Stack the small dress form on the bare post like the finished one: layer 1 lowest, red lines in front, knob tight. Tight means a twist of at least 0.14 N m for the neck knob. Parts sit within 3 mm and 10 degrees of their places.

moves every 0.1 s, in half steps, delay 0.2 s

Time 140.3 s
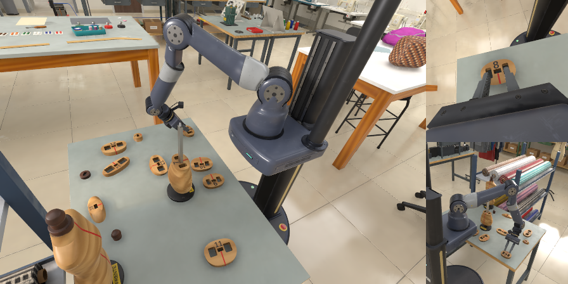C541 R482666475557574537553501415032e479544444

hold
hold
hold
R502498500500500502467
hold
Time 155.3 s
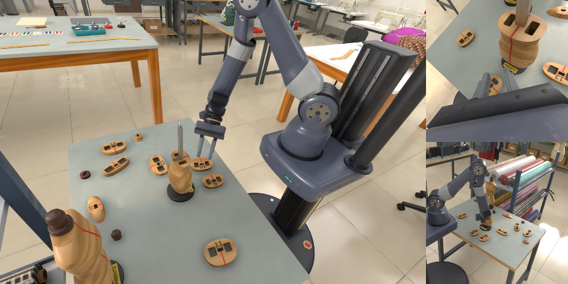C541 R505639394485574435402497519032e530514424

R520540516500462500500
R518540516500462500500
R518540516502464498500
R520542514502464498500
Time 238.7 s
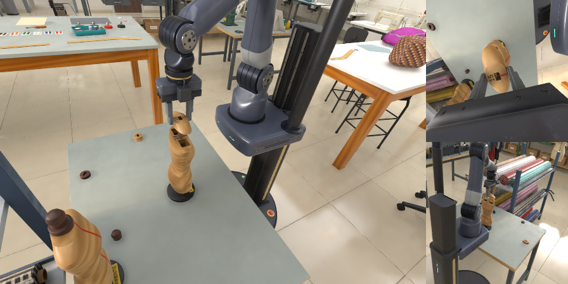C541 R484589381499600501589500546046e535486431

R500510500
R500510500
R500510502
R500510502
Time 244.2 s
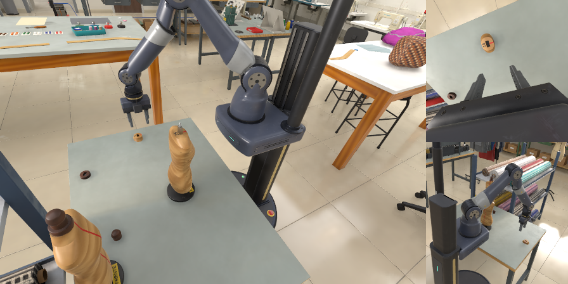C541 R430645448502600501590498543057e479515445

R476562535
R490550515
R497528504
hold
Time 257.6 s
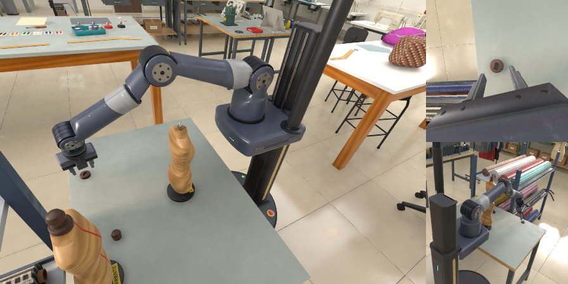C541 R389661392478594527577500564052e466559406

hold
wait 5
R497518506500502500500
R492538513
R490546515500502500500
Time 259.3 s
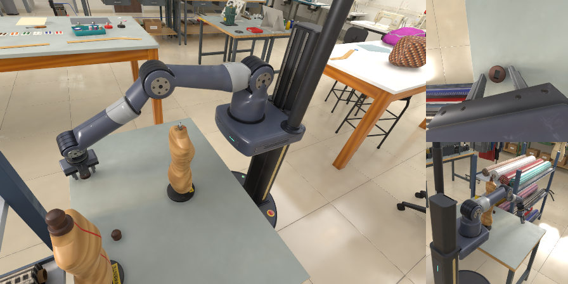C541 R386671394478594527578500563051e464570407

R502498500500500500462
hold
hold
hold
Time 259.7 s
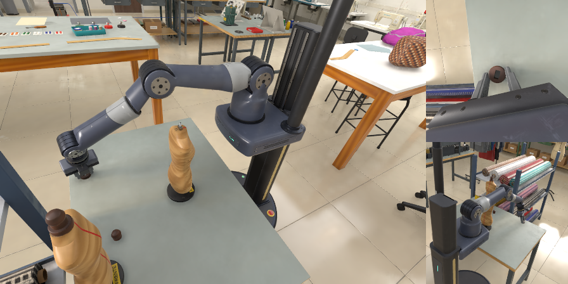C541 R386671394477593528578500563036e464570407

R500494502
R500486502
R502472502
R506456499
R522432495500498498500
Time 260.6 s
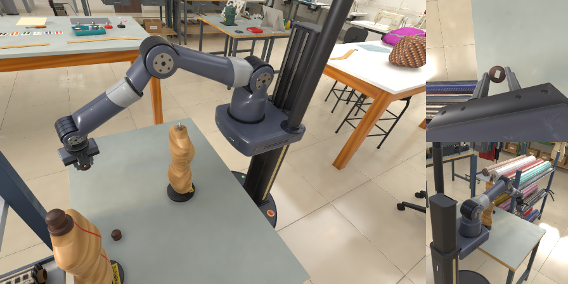C541 R392653393477594527576500565036e467553407

R581422488500494498500
R579424490500494498500
R579424490502492498500
R579426490502494498500
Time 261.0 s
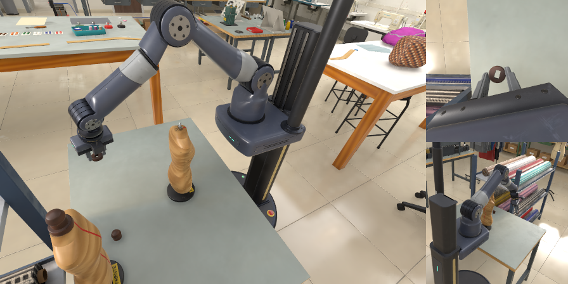C541 R410637390476594526573499569036e478530406

R581426490500494498500
R581426490500492498500
R581428490500492500500
R582428492500494500500
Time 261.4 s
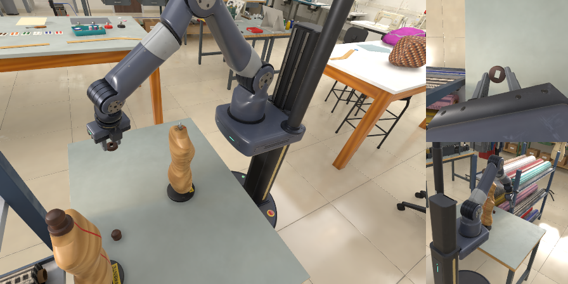C541 R427621387476594525569499573036e492513408

R582428492500494500500
R582428492500492500500
R580428492500492500500
R580426494500492500500
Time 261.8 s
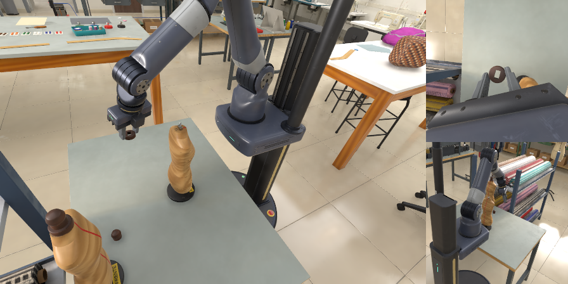C541 R445605385473594523564499576036e509499412

R582428494500492500500
R586434493500492500500
R592442492500492498500
R596460494500492498500
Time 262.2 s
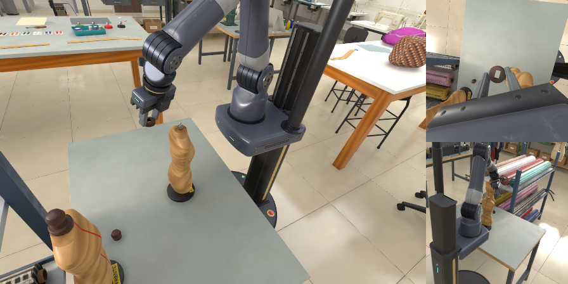C541 R463590383471593521559500580036e525490421

R594480494500492498500
R560508498500494498500
R524530499
R506524499
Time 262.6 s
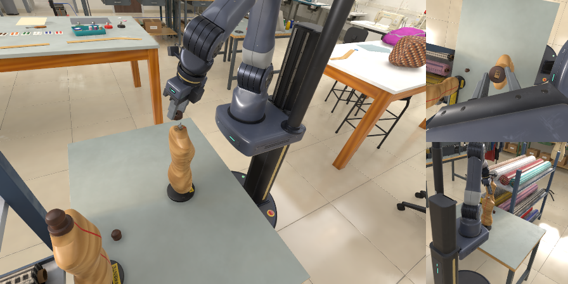C541 R482583381470593519554501584036e539485430

R500510500498500500500
R500500502
hold
hold
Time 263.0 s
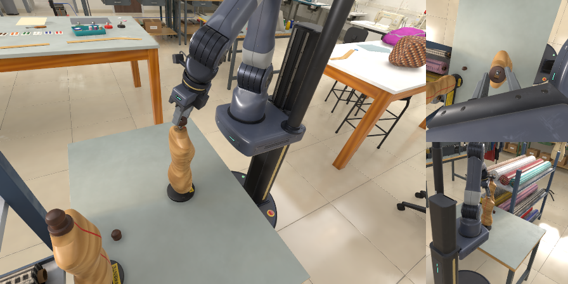C541 R484587381470594518554501584036e539485430

R498492500502500502500
R498484500504498501500
R498488502510498503500
R498498502515496506500
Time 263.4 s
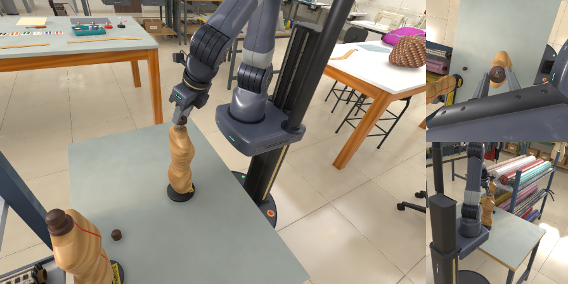C541 R484586381469593519554500584036e539485430

R498508500513496506500
R498510500
R498508502
R500502502500500500500
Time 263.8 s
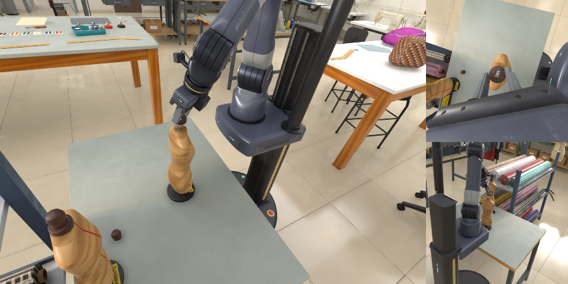C541 R483586381466590526552495585036e538486427

hold
hold
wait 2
R499500504
hold
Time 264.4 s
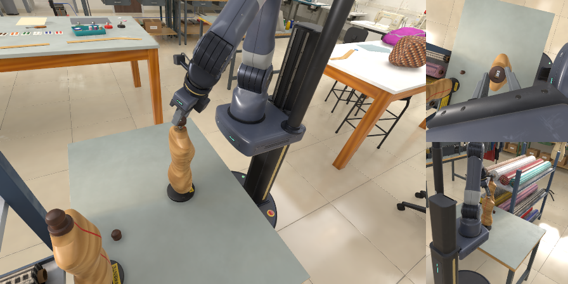C541 R483587381466590526552495585036e538486426

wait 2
R500502502
R500506502502500500500
R500510502
R500510500502500498500
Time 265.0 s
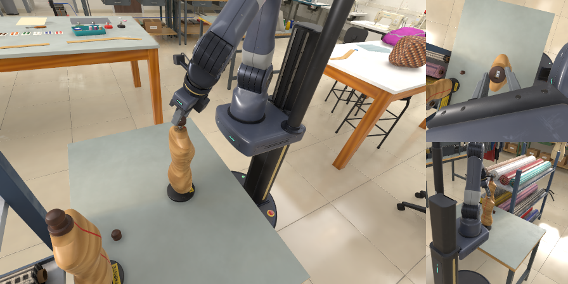C541 R483587381466590526552495585036e538486426

R500510502
R498510502
R498512502
R500512502
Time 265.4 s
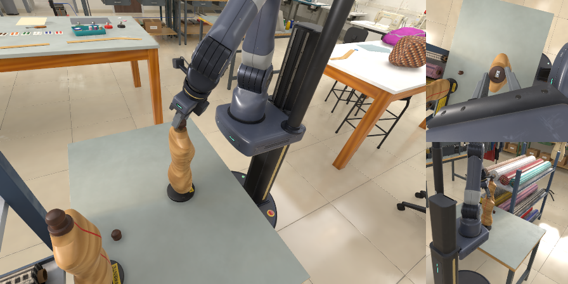C541 R483590381467590528552493585036e536487424

R500510502
R498512502
R498510502
R498506502
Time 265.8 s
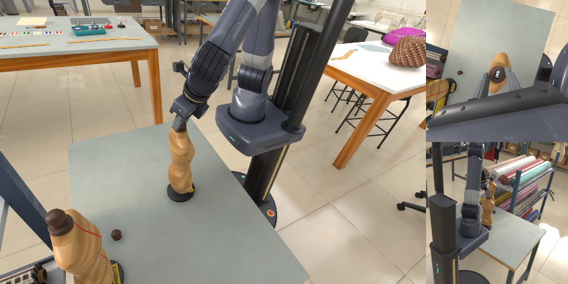C541 R483592381467590528552493585036e536487423

hold
hold
R498500502
hold
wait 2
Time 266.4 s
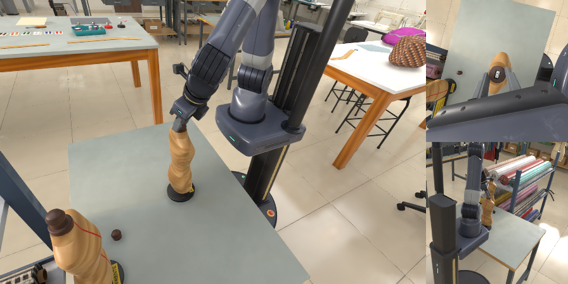C541 R483593381467590528552493585036e535487422

R500500502
hold
hold
hold
R498500502500500500516
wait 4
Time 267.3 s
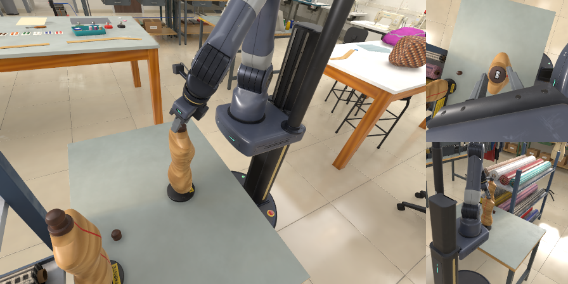C541 R483593381466590528552493585048e535487422

hold
R502498500
R507486495
R511470493
R515458490
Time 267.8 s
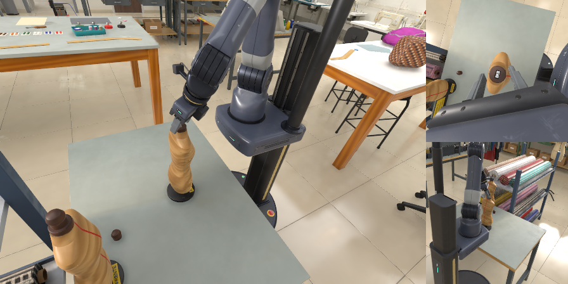C541 R483593381466590528552493585052e535487422

R515456490
R509474495
R504492499
hold
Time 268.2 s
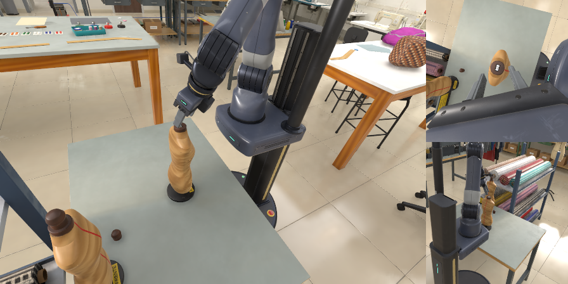C541 R486584378466590528552493585052e538486425

hold
R487504477496510499491
R474512451494522497500
R460528437489528495500
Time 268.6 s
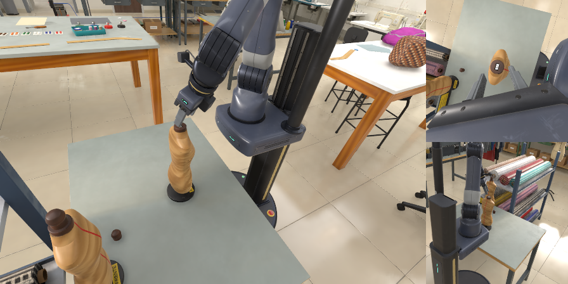C541 R487584378467590528552493585052e539486426

R453540435487532496500
R446556442485534496500
R443568449485534496500
R442576457483534496500
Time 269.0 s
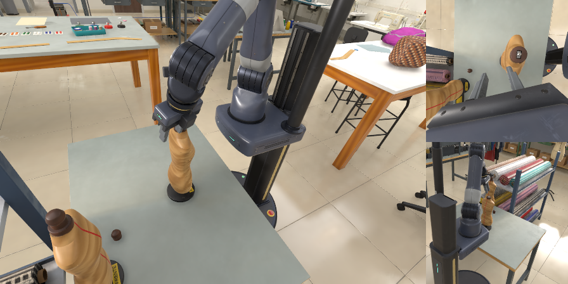C541 R478591364476593527570497571043e530491412

R443580463483534496500
R445582465485534496500
R445582465485534496500
R447584466483534496500
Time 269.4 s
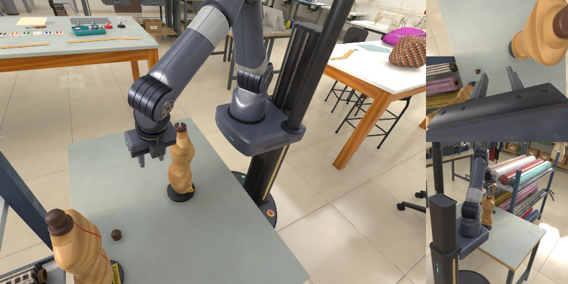C541 R463610353487597521588502548043e512506397

R447584466483534496500
R448584468483534496500
R448586470483534496500
R448586468484534498500
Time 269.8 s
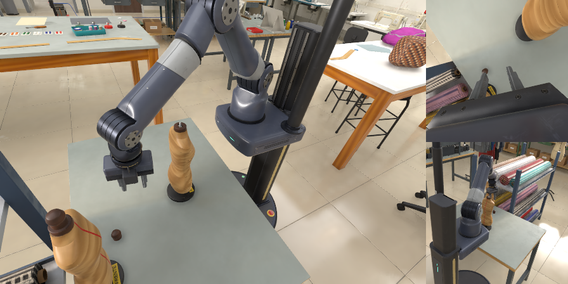C541 R453627346494599513596502527043e502517391

R447584462486532498500
R452584460488530500500
R460584459492528499500
R476570471494518499500
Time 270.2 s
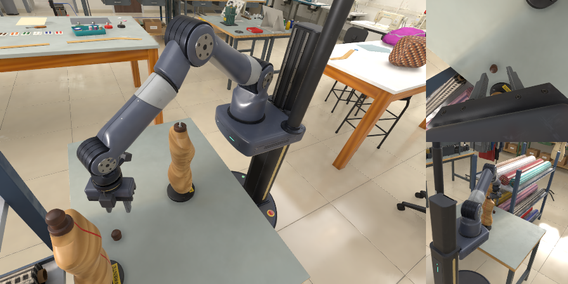C541 R441646338499600504600501502043e491534385

R490554487496508501500
R498530496
hold
hold
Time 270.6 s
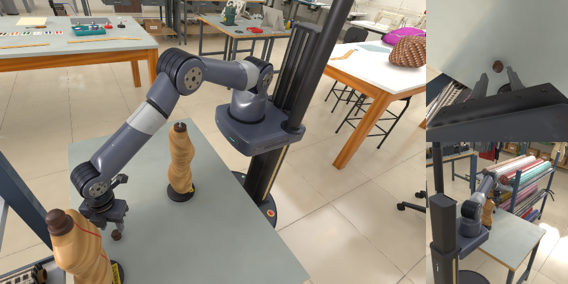C541 R437660333500600501600500490043e486552381

hold
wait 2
R502496502
hold
hold
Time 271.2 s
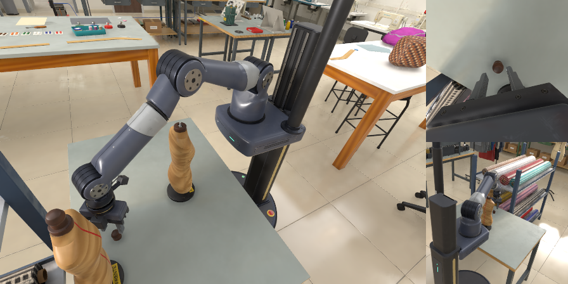C541 R437661333499600500600501490043e485553381

hold
R502520502
R502542502
R502548502
R502540504
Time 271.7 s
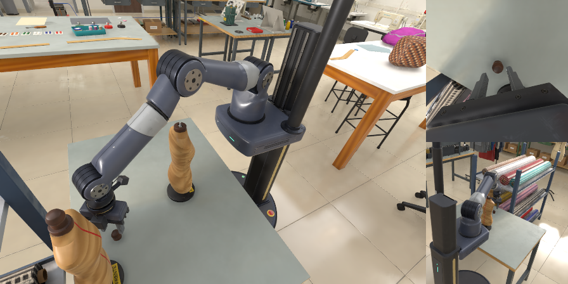C541 R437662333499600500600501490043e485554381

R500524502
hold
hold
hold
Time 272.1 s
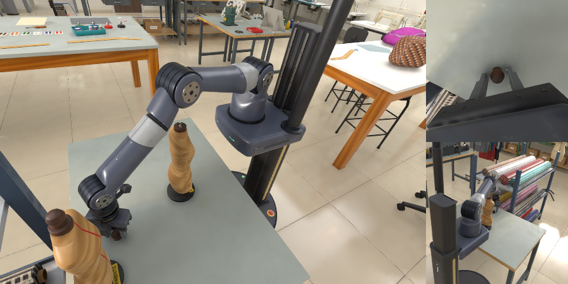C541 R437671333499600500600501490043e484561380

R502498504500502500460
R502498504500502500460
R500498502500500500460
R500498502500500500467
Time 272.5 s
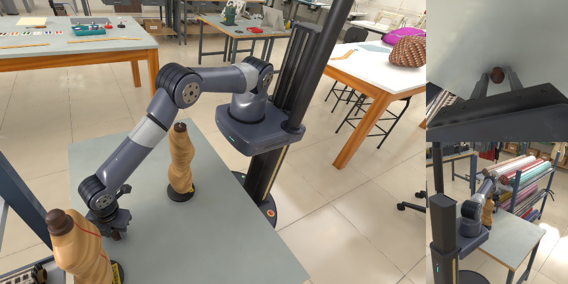C541 R437671333499600500599501490037e484561380

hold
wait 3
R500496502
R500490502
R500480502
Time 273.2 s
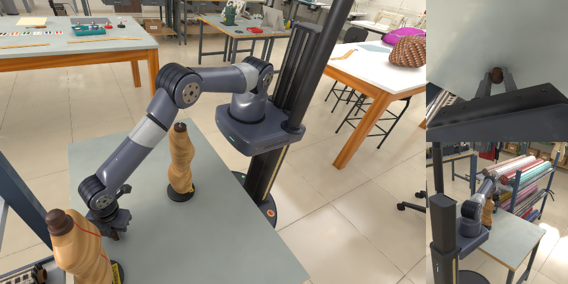C541 R437671333499600501599501490027e484561380

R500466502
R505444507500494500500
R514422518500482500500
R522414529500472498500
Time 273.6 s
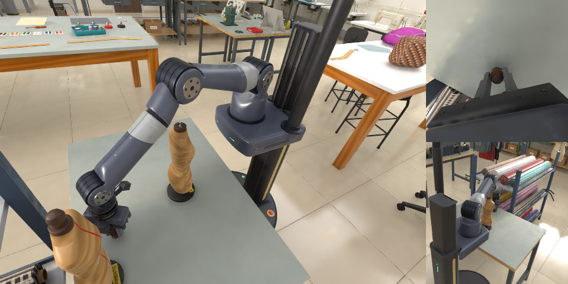C541 R437666333499600500600501490028e485557380

R529422537500468498500
R531430540500466498500
R533432538500464498500
R533430536502464500500
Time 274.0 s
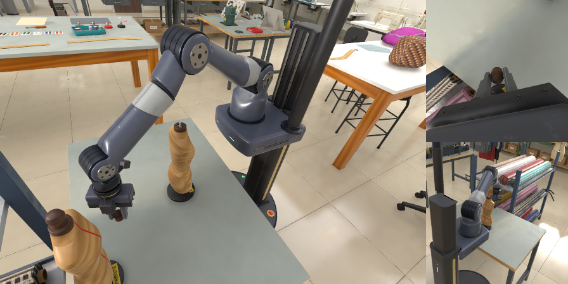C541 R442649339500600500599500511027e488539385

R535430536502464500500
R535428536502464500500
R533430536502464500500
R535432536500464498500
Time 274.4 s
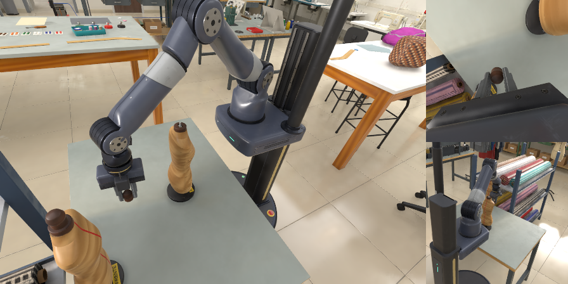C541 R450634347500600501593500538027e495523391

R535432538500464498500
R535432538500464500500
R535434538500464500500
R535434538502464500500
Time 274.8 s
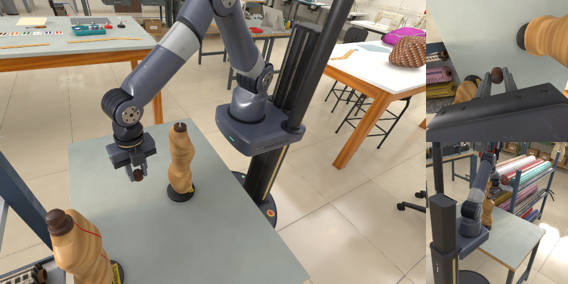C541 R458617355500600501576500565027e505506402

R535434538502464500500
R537432538500464500500
R535432538500466500500
R535432538500464500500
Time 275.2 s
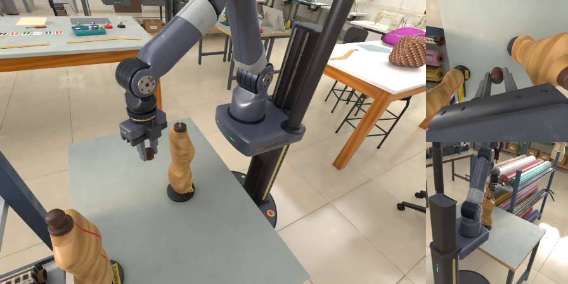C541 R465605362499600501559499581027e512499409

R535436538500464500500
R537440540500464500500
R542448543500464500500
R546460544500464500500
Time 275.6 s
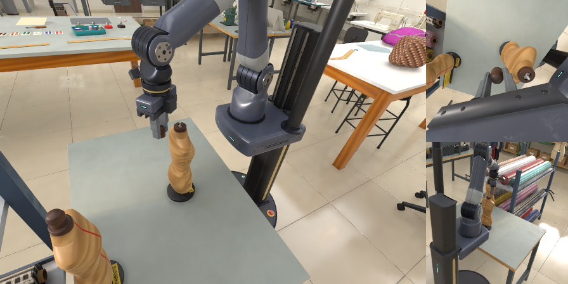C541 R473590370498600501535500594027e524490420

R550474546500466498500
R541496537500474498500
R521522522500486500500
R507528507
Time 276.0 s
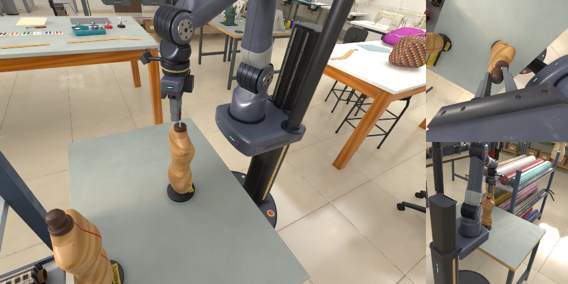C541 R483583380499600500509500600027e535486431

R500514502
hold
R500500502
hold
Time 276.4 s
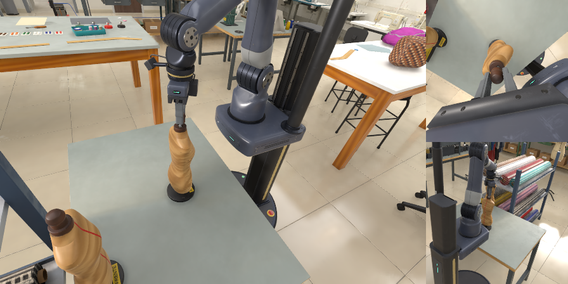C541 R484587381499600500505500600027e536485432

hold
hold
R498500500
R498502500
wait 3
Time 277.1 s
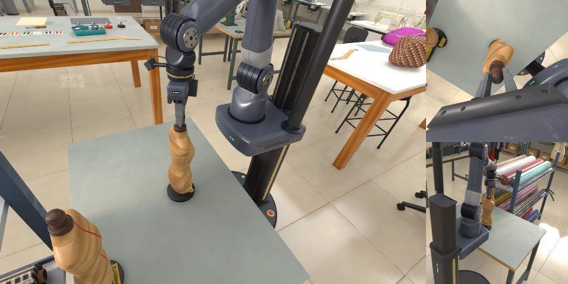C541 R484588381499600500505500600027e536485432

hold
R501500504500500498500
R501504504
R498508502
R500510500
R500510502
